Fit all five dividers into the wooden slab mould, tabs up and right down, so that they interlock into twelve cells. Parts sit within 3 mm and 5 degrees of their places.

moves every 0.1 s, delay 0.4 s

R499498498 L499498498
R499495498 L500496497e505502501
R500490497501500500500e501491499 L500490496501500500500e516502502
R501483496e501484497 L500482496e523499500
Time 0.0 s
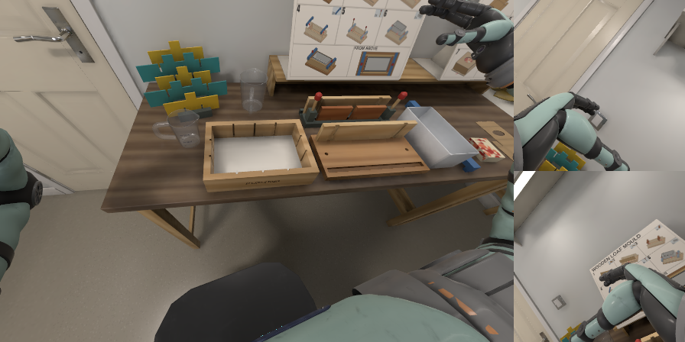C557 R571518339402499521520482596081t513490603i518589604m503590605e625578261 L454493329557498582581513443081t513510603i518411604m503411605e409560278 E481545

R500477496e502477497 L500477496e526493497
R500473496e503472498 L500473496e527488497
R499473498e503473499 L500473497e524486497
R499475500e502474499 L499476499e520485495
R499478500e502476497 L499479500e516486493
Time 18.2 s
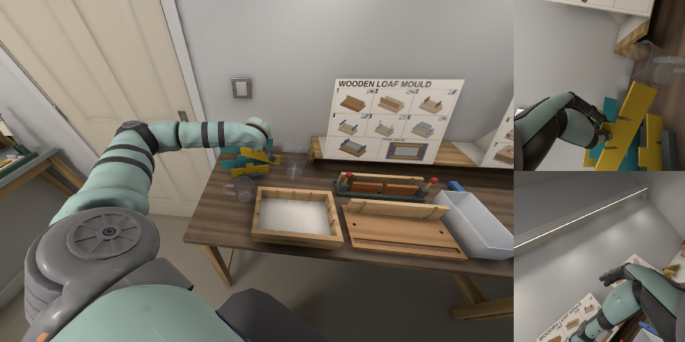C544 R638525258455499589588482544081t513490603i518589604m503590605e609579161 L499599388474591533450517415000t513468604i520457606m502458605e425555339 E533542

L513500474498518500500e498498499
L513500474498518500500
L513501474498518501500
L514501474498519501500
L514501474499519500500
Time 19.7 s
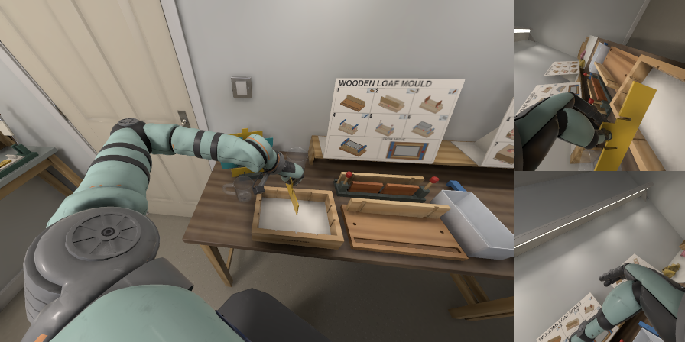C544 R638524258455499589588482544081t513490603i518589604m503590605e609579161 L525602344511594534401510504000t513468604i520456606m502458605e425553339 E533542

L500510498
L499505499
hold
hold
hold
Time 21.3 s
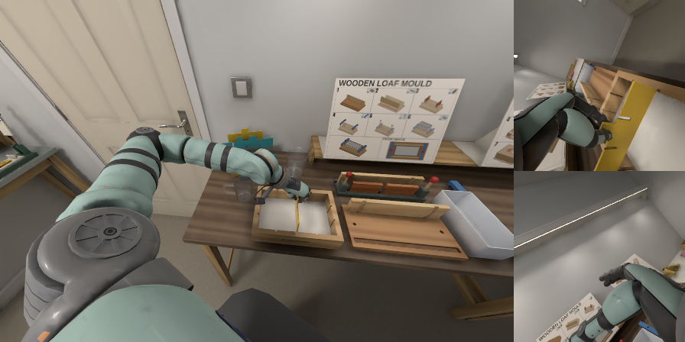C544 R638524258455499589588482544081t513490603i518589604m503590605e609579161 L529613337516594529403509524000t513468604i520456606m502458605e428560340 E533542

hold
hold
hold
L499500499
L499503499
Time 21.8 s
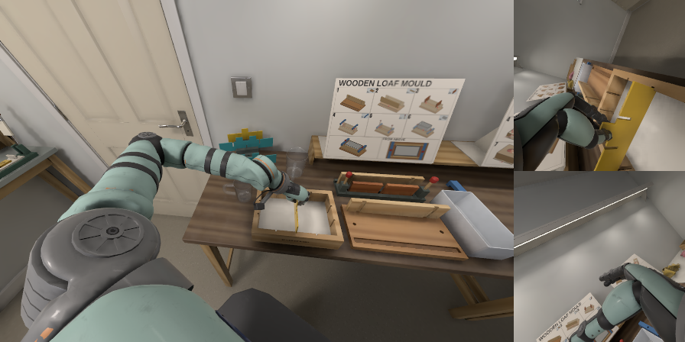C544 R638524258455499589588482544081t513490603i518589604m503590605e609579161 L529615336517593533403509524000t513468604i520456606m502458605e428563340 E533542

L499504500
L499504500
L499504500
L499504500
L499504499
L499504499
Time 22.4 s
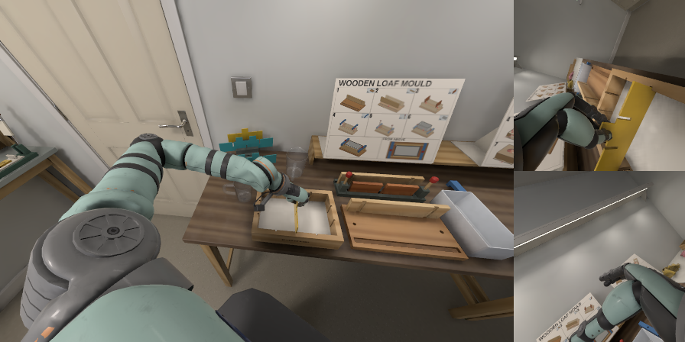C544 R638524258455499589588482544081t513490603i518589604m503590605e609579162 L529617336517593533403509524000t513468604i520456606m502458605e428564339 E533542

L499503500
L499503500
L498504499
L498504499
L499504499
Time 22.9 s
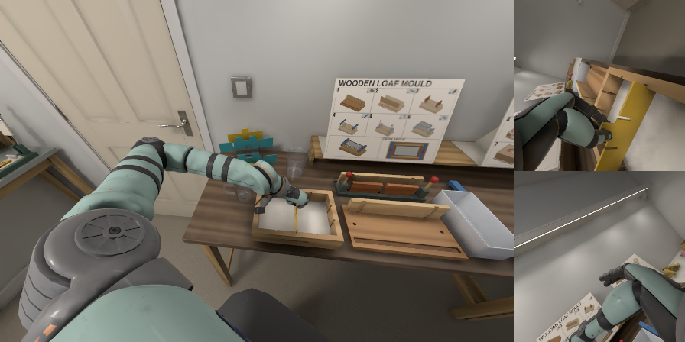C544 R638524258455499589588482544081t513490603i518589604m503590605e609579161 L529620336517593533403509524000t513468604i520456606m502458605e429566339 E533542

L499504499
L499504500
L499504500
L499504499
L499504499
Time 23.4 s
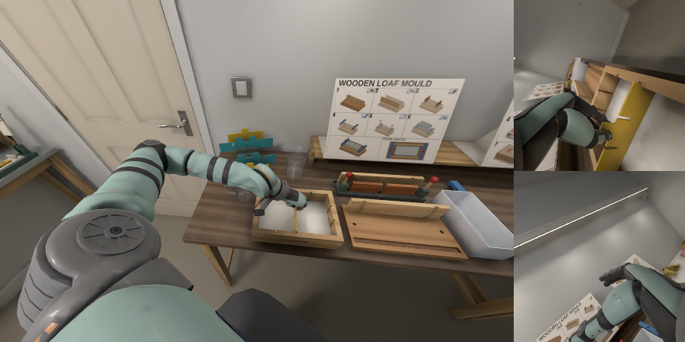C544 R638524258455499589588482544081t513490603i518589604m503590605e609579161 L529623336517593533403509525000t513468604i520456606m502458605e429568338 E533542

L499502500
hold
hold
hold
Lt502488496i498506498m501506497
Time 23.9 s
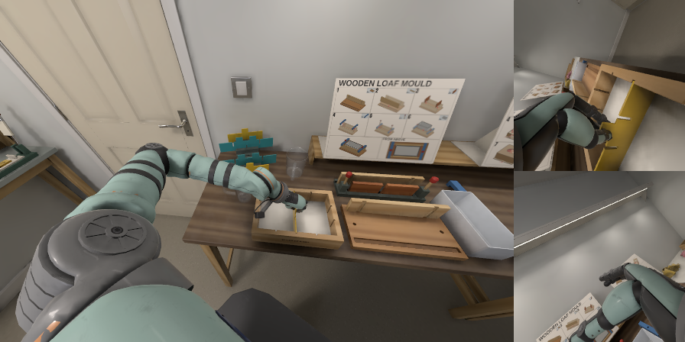C544 R638524258455499589588482544081t513490603i518589604m503590605e609579161 L529626336517593533403509524000t513468604i520456606m502458605e429570338 E533542

L499499500t500498500i500501500m500501500
L499498500t500501500i500499500m500499500
L499498500t500501500i500498500m500498500
L499498500t500501500i500497500m500498500
L499496499t500502500m499498500
L499490499t500507499i500491499m500491499
L498484500t500512500i500486500m501486500
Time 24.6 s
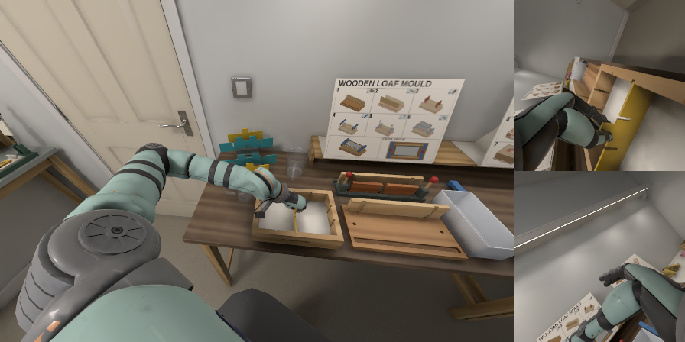C544 R638524258455499589588482544081t513490603i518589604m503590605e609579162 L529626336517593533403509524001t512470605i520456606m502457606e429570338 E533542

L496479505499496499500t500509500i500488500m502487500
L493477511498492497500i500493500m503492500
L490482516496488495500
L488489520496485494500m502499500
L488494521496484494500
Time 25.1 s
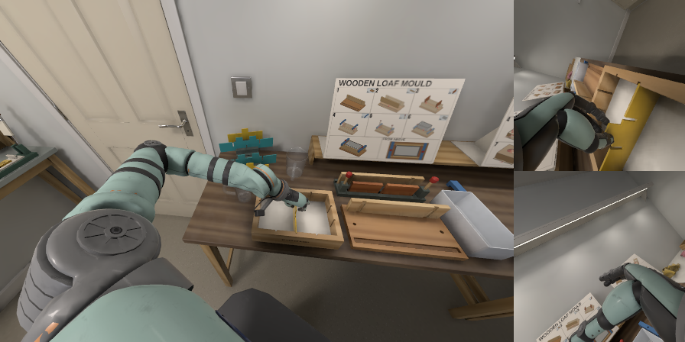C544 R638524258455499589588482544081t513490603i518589604m503590605e609579161 L529622336517593534403509524015t512476604i520447606m502449605e429567339 E533542

L488496521496483493500
L488496521496483493500
L488497521496484494500
L488498521496484494500
L488497521496484494500
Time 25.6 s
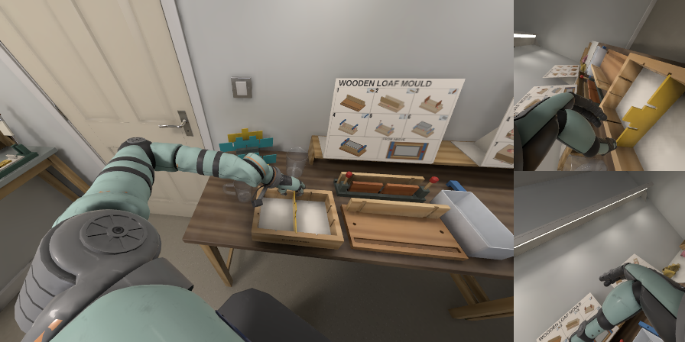C544 R638524258455499589588482544081t513490603i518589604m503590605e609579162 L524614345517593531402518500028t512481605i520440606m505441605e422565336 E533542

L488497520496484494500
L488498520496484494500
L489498521496484493500
L489497521496483493500
L488498520496483494500
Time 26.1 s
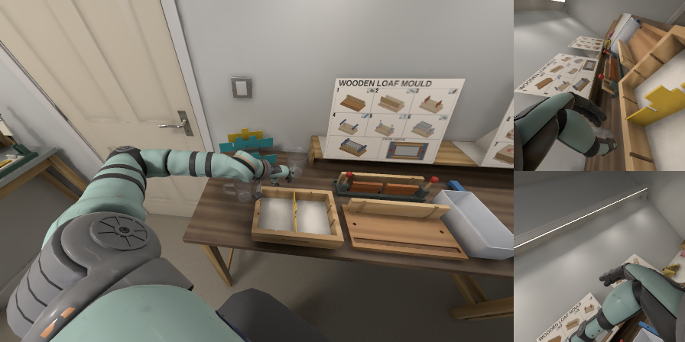C544 R638524258455499589588482544081t513490603i518589604m503590605e609579162 L518613357519594528410528468029t512482605i520440606m505441606e415568332 E533542

L488498520496484494500
L488497521496484494500e500504498
L488497520496484494500
L488497520496483494500
L489498520496483494500
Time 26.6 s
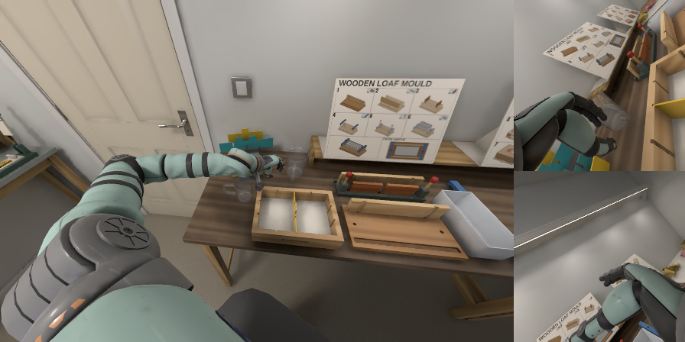C544 R638524258455499589588482544081t513490603i518589604m503590605e609579162 L512613369522594526428534439029t512482605i520440606m505441606e413573330 E533542

L488498521496484494500
L488498520496484494500
L488498520496484494500
L488497520496484494500
L489498520496483494500
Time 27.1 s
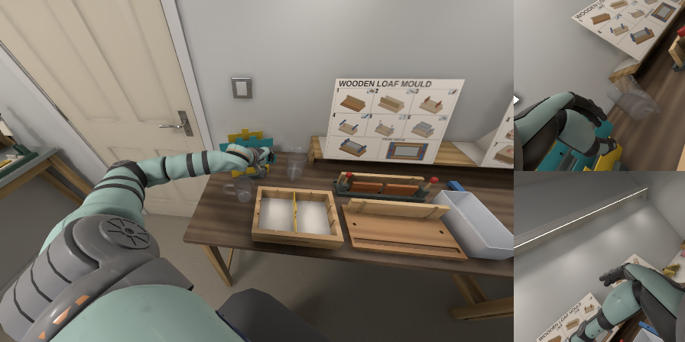C544 R638525258455499589588482544081t513490603i518589604m503590605e609579162 L506612381525593525455534417029t512482605i520440606m505441606e413576328 E533542

L489498520496483495500
L488498520496484495500
L488499520496484494500
L490499517497486494500e509502503
L491499514498488496500
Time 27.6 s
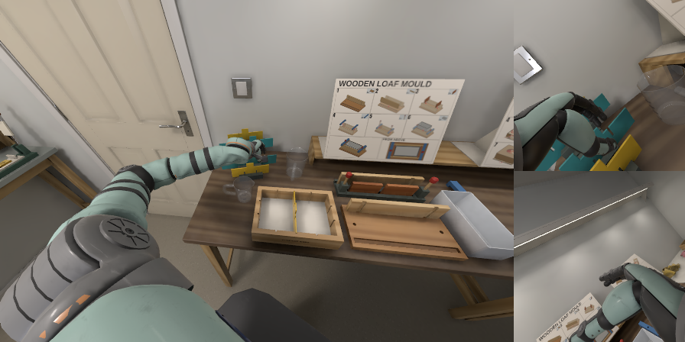C544 R638525258455499589588482544081t513490603i518589604m503590605e609579162 L500612393528593525487530405029t512482605i520440606m505441606e416580328 E533542

L494499510498491497500
L496499506499495498500
L497499503500497499500
L499499500500499500500
L499498499
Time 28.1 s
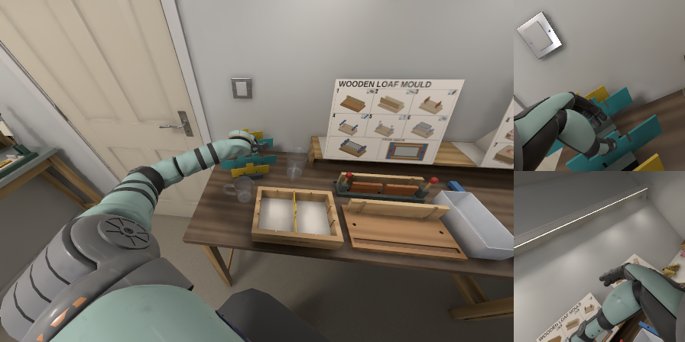C544 R638525258455499589588482544081t513490603i518589604m503590605e609579161 L495612403530591527517523404028t512482605i520440606m505441606e421582330 E533542

hold
hold
hold
L499504500t500494500i500506500m500506500
L499510500
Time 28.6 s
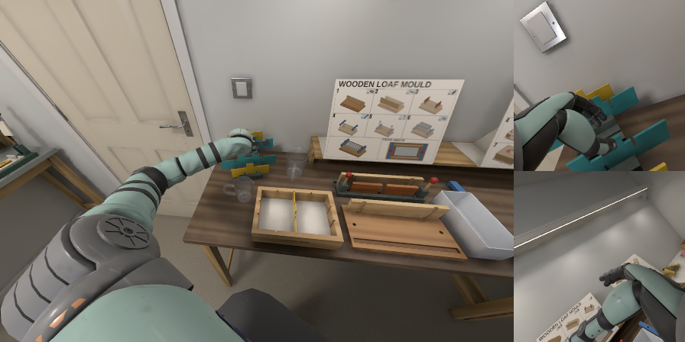C544 R638525258455499589588482544081t513490603i518589604m503590605e609579161 L494612405530591527522521405028t512482605i520440606m505441606e422583330 E533542

L499514499t500494500i500506500m500506500
L499515499t500495500i500506500m500506500
L499512499t500495500i500506500m500506500
L499508499t500495500i500506500m500506500
L499504499t500494500i500507500m500506500
Lt500494500i500507500m500506500
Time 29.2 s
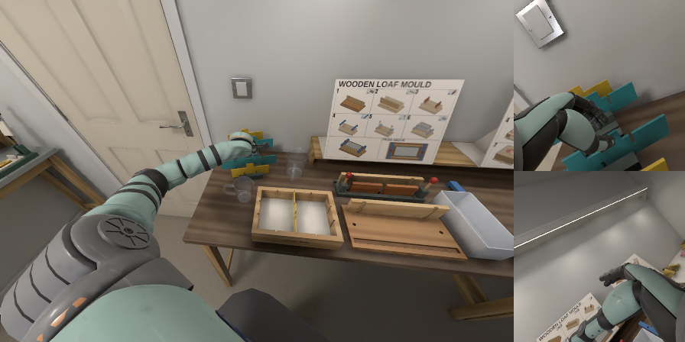C544 R638525258455499589588482544081t513490603i518589604m503590605e609579161 L494617405530591527522521405018t512476605i520446606m505446606e423585329 E533542

Lt500494499i499506499m500505499
Lm500502499
Lt501488495i498506497m500505496
Lt502481492i497509496m499508495
Lt503479490i497510495m499509494
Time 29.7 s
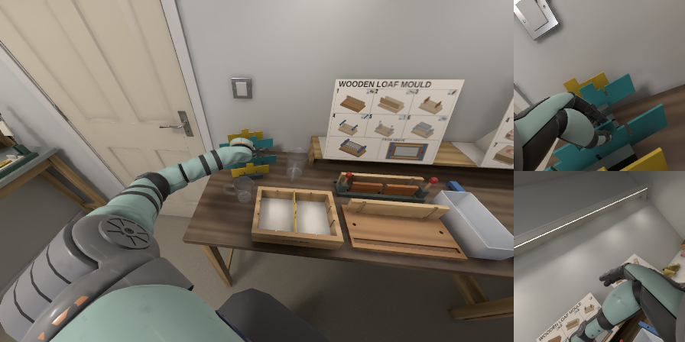C544 R638525258455499589588482544081t513490603i518589604m503590605e609579161 L494621405530591527522521405002t513469605i521454606m505454606e423587328 E533542

Lt503480491m499510495
Li498511496
hold
hold
hold
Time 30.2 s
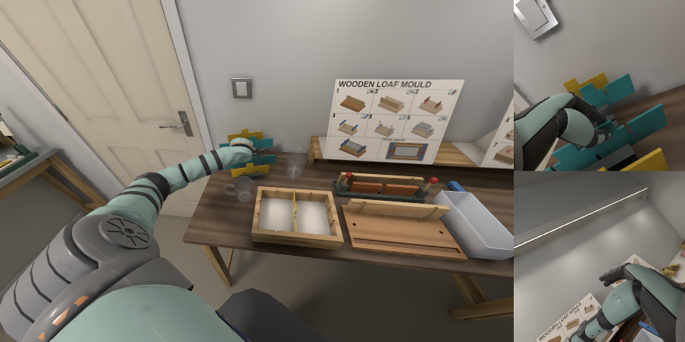C544 R638525258455499589588482544081t513490603i518589604m503590605e609579161 L494621405530591527522521405000t512467604i520456606m505456605e423587328 E533542

Lt503480492
hold
Lt502480492
Lt502480491i496509496
hold
Lt501479491
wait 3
L499495499
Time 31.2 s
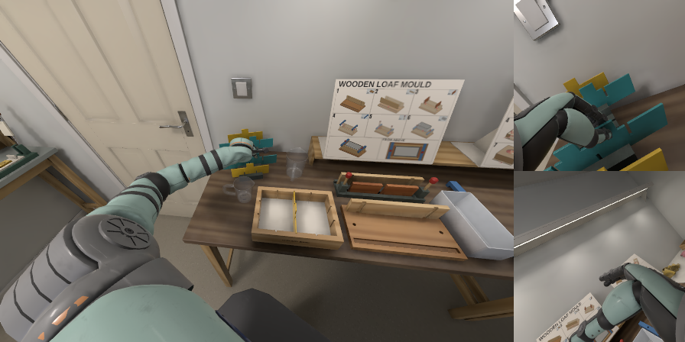C544 R638525258455499589588482544081t513490603i518589604m503590605e609579161 L494621405530591527522521405000t513467604i521456606m507456605e423587329 E533542

L499490499
L499483500
L499476500
L500468499e498486507
L499464499e498484508
L499465499e500486507
L499469499e501487506
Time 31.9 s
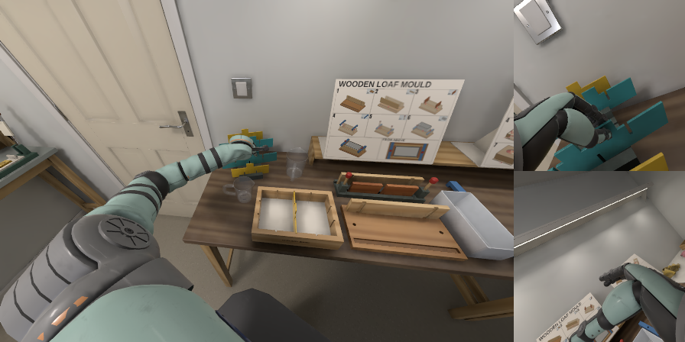C544 R638525258455499589588482544081t513490603i518589604m503590605e609579161 L494617405530591527522521405000t513467604i521456606m507456605e423585329 E533542

L499476499
L499485500
L500492500
hold
L499499499
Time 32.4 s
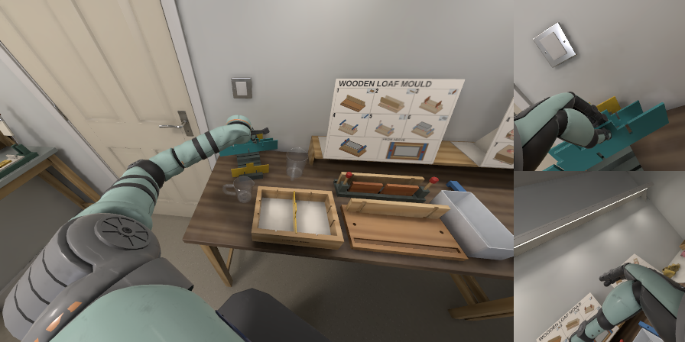C544 R638525258455499589588482544081t513490603i518589604m503590605e609579161 L494600405530591527522521405000t513467604i521457606m507456605e422578332 E533542

hold
L499498498
L502498494
L507497489500501500500
L513496480499502500500
L519496472499503500500
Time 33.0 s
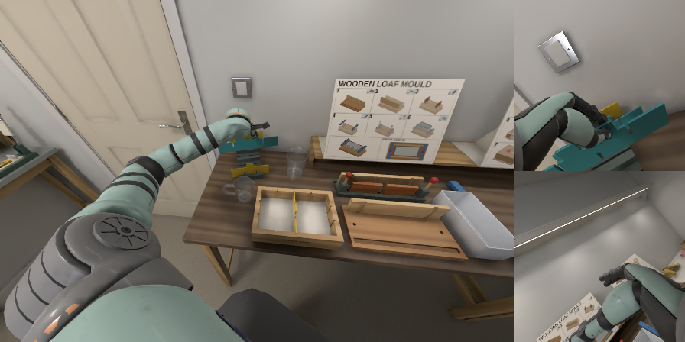C544 R638525258455499589588482544081t513490603i518589604m503590605e609579161 L494596405530591527522521405000t513467604i521457606m507456605e422576333 E533542

L524497465499504501500
L527497460499504501500
L528498459498504501500
L529500459498505500500e519508503
L528502459498505500500
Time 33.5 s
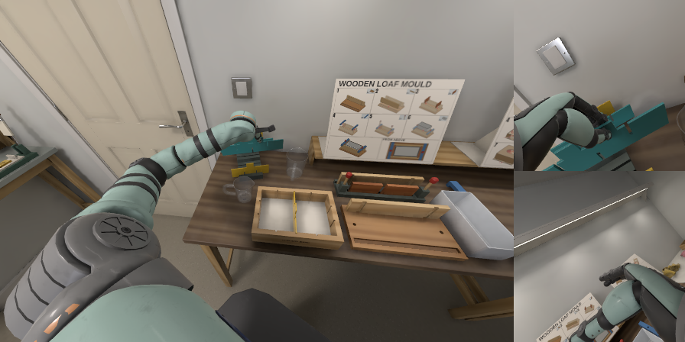C544 R638525258455499589588482544081t513490603i518589604m503590605e609579161 L500595397531591526519520404000t513467604i521457606m507456605e424578333 E533542

L527503459498505501500
L528504459498505501500
L528506459499504500500
L528507460499504500500
L527508461498505501500e530513494
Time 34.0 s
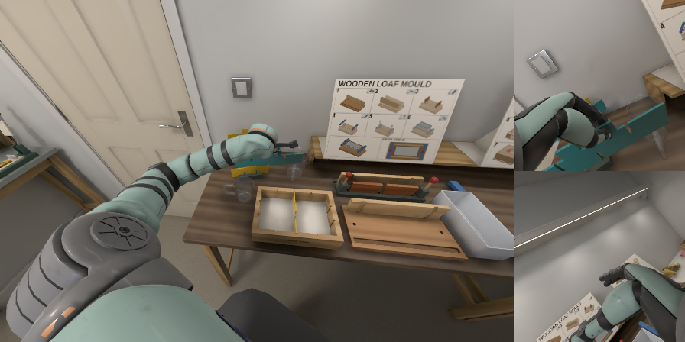C544 R638525258455499589588482544081t513490603i518589604m503590605e609579161 L515596374532592521511518402000t513467604i521457606m507456605e433583334 E533542

L523512465498504501500e525512493
L518515471499503500500
L511518482499502500500
L504519492
L500515497
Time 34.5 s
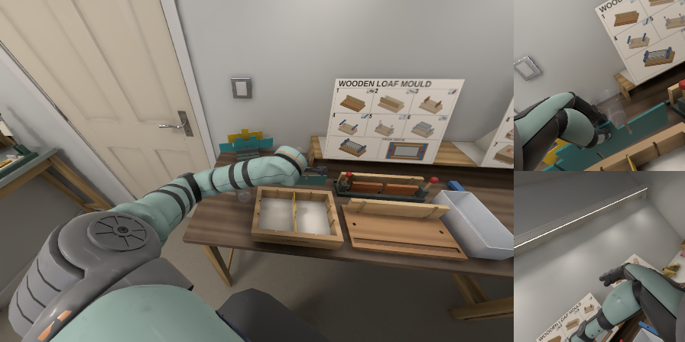C544 R638525258455499589588482544081t513490603i518589604m503590605e609579162 L531600352532593516503516401000t513467604i521457606m507456605e449592332 E533542

L498509499
L498504500500501500500
L499500500
hold
hold
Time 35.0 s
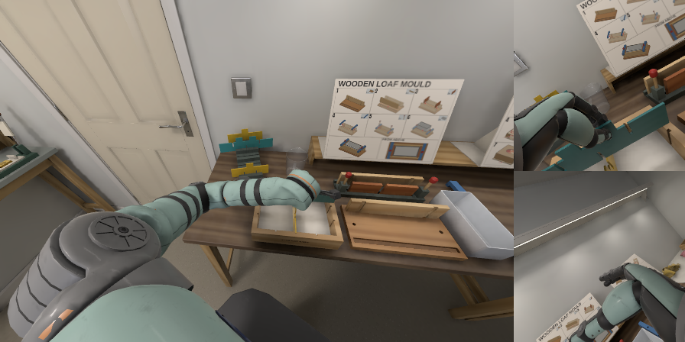C544 R638525258455499589588482544081t513490603i518589604m503590605e609579162 L537610343532594514500515401000t513467604i521457606m507456605e453597328 E533542

hold
L498499500499499499500
L497501500
L498503500499499500500
L498503500
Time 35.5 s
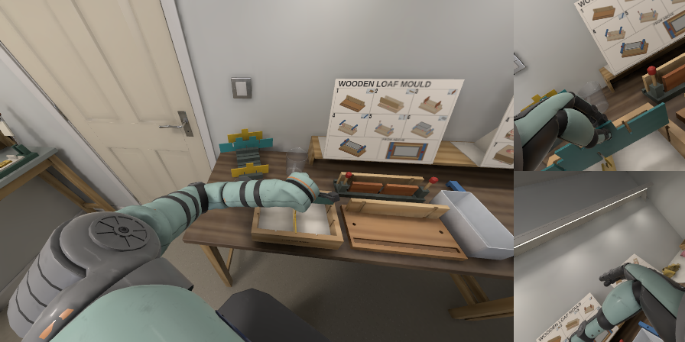C544 R638525258455499589588482544081t513490603i518589604m503590605e609579162 L537611343532594513499515401000t513467604i521457606m507456605e453597328 E533542

L497502500
L496502500
L497503500
L499503499500500501500
L501503499501500502500
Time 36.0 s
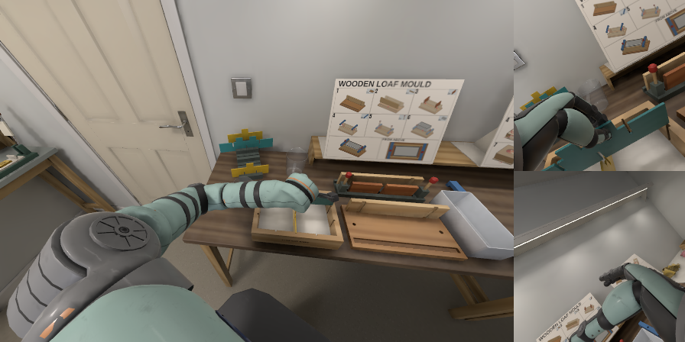C544 R638525258455499589588482544081t513490603i518589604m503590605e609579162 L537613343533594512500513401000t513467604i521457606m507456605e452598328 E533542

L502504499501500502500e504498502
hold
L499500500500500501500
hold
hold
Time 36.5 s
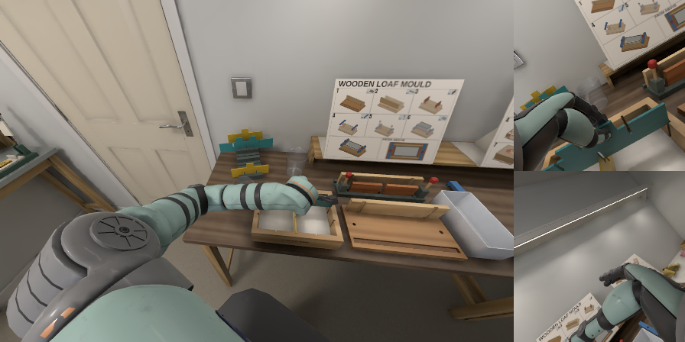C544 R638525258455499589588482544081t513490603i518589604m503590605e609579162 L537616343531594513500514401000t513467604i521457606m507456605e452598327 E533542

hold
L498499500
L498502500
L499504499
L499504499
L498503500
L498504500
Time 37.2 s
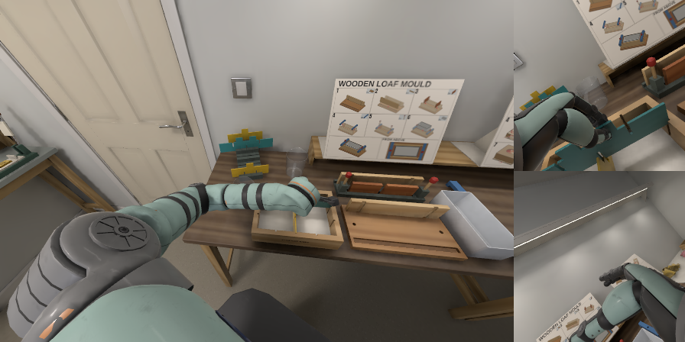C544 R638525258455499589588482544081t513490603i518589604m503590605e609579162 L537616343530595513500514401000t513467604i521457606m507456605e453598328 E533542

L499504500
L499503500
L499503499
L499504499
L498504500
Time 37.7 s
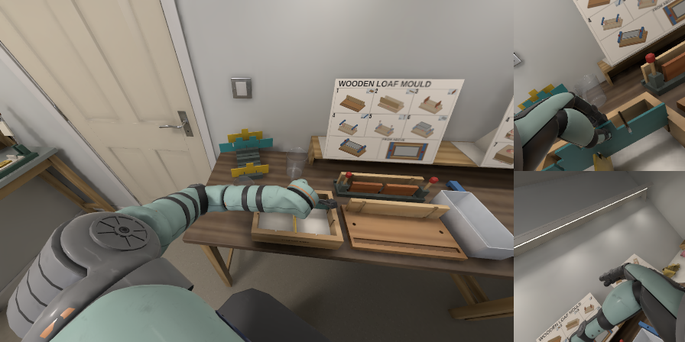C544 R638525258455499589588482544081t513490603i518589604m503590605e609579162 L537619343530595513500514401000t513467604i521457606m507456605e452598327 E533542

L498504500
L499504500
L499504500
L499503499
L498503499
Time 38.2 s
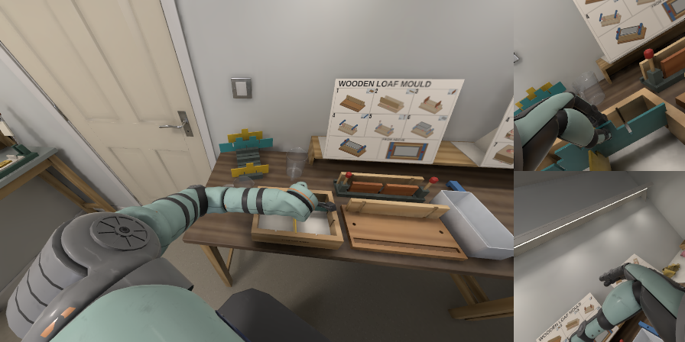C544 R638525258455499589588482544081t513490603i518589604m503590605e609579162 L537622343530595513500514401000t513467604i521457606m507456605e451599327 E533542

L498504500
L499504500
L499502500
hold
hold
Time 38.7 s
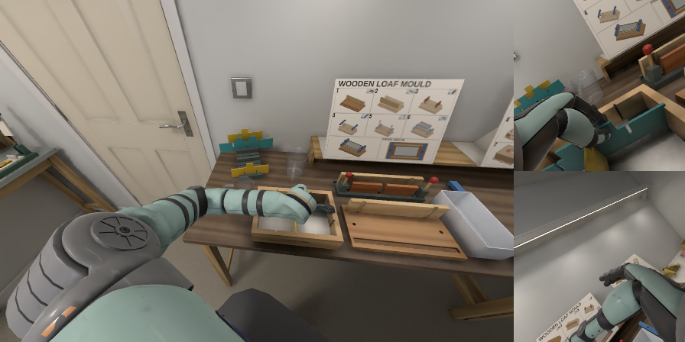C544 R638525258455499589588482544081t513490603i518589604m503590605e609579162 L537625343530595513500514401000t513467604i521457606m507456605e451599326 E533542

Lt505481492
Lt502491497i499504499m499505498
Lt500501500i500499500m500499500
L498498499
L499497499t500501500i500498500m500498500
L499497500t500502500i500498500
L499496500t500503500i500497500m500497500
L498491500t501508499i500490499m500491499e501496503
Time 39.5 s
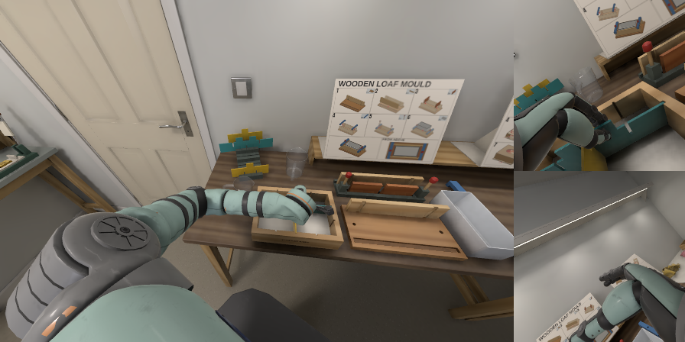C544 R638525258455499589588482544081t513490603i518589604m503590605e609579162 L537627343530595513500514401000t511468604i522456606m507455606e451600326 E533542

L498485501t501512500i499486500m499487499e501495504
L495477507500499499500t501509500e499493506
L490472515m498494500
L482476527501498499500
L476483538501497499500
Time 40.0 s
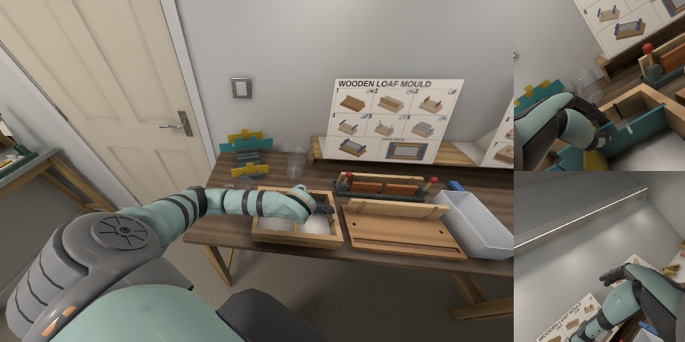C544 R638525258455499589588482544081t513490603i518589604m503590605e609579162 L537625343530595513500514401008t511472604i521452606m507451606e451599327 E533542

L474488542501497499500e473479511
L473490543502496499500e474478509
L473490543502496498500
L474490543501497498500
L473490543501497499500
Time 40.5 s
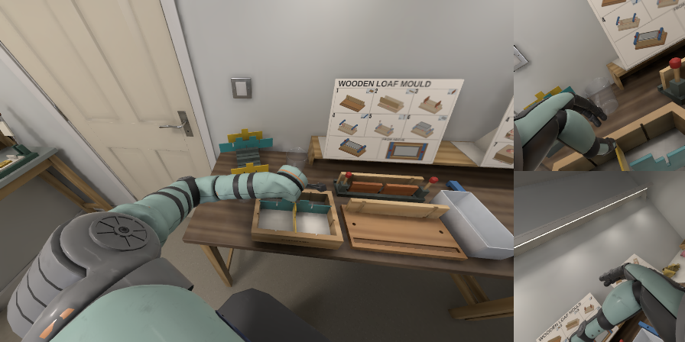C544 R638525258455499589588482544081t513490603i518589604m503590605e608579162 L532614353531594515503515401028t512481604i520440606m505440605e444593331 E533542

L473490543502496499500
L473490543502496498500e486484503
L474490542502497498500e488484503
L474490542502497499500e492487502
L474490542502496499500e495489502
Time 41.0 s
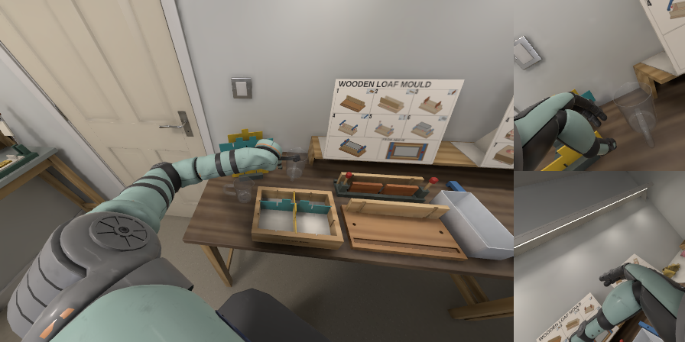C544 R638525258455499589588482544081t513490603i518589604m503590605e609579162 L516609380532593519510516402029t512481604i520440606m505440605e432582334 E533542

L474491542502496498500
L474493541502497498500
L477495537502497499500
L481497530502497499500
L487498521
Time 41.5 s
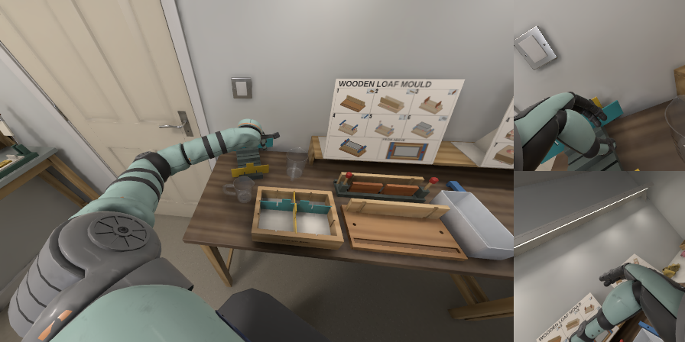C544 R638525258455499589588482544081t513490603i518589604m503590605e609579161 L503604404532592523517519403029t512481604i520440606m505440605e426574336 E533542

L492499513501499500500
L496499505
hold
L499499499
hold
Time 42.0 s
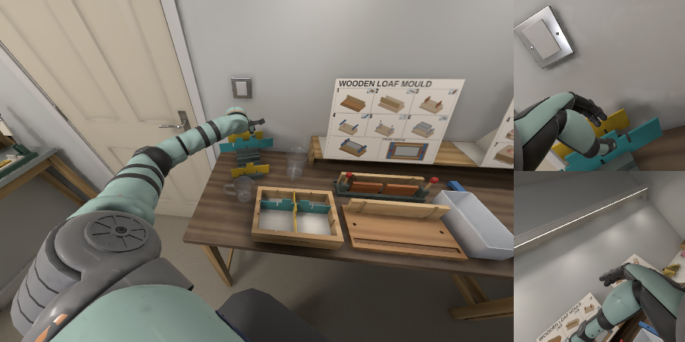C544 R638525258455499589588482544081t513490603i518589604m503590605e609579161 L491602423533590527522520405029t512481604i520440606m505440605e427571337 E533542

Lt500497500i500505499m500502500
L499504500t500495500i500507499m500505500
L499510500t500495500
L499514500t500495500i500505500m500505500
L499514500t500496500i500504500m500505500
L499511499t500496500i500504500m500505500
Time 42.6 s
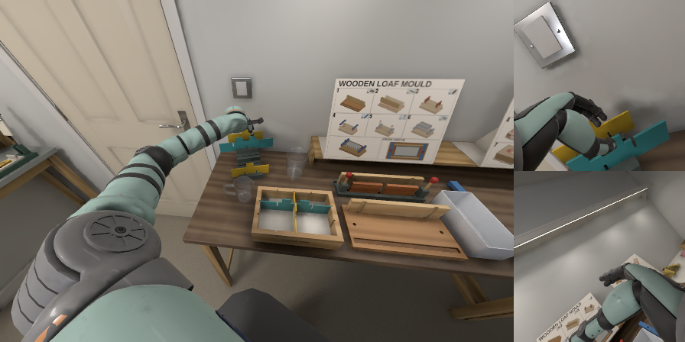C544 R638525258455499589588482544081t513490603i518589604m503590605e609579161 L490602424533590528522521405028t512481604i520441606m505441605e428571337 E533542

L500508498t500496500i500504500m500505500
L500504499t500496500i500504500m500505500
Lt500496500i500504500m500505500
Lt500496500i500505500m500505500
Lt500495500i500505500m500505500
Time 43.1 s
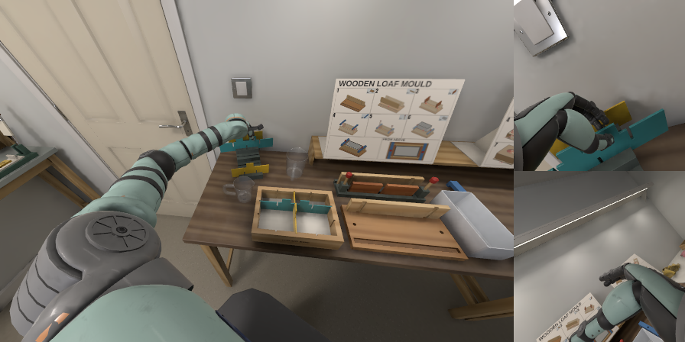C544 R638525258455499589588482544081t513490603i518589604m503590605e609579161 L490609425533590527522521405014t512475604i520449605m505448605e429574336 E533542

Lt500497500i499505500m500504500
Lt501493498i498502499m500503498
Lt502485494i498505497m499506496
Lt503479490i498508495m499508494
Lt502481491
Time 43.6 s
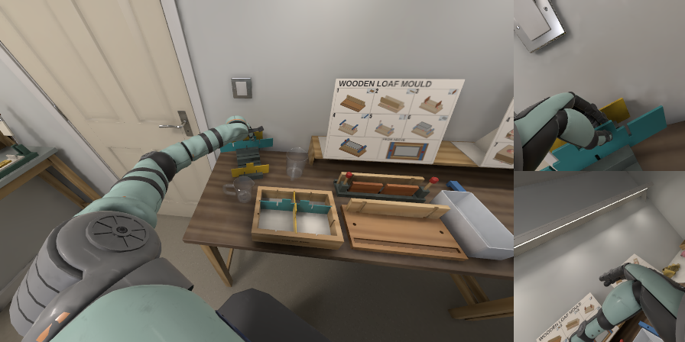C544 R638525258455499589588482544081t513490603i518589604m503590605e609579161 L491611425533590528522521405002t513469605i521455606m505455606e429575336 E533542

Lt502481492i497510496m499510495
hold
hold
Lt504482493
Lt505482492
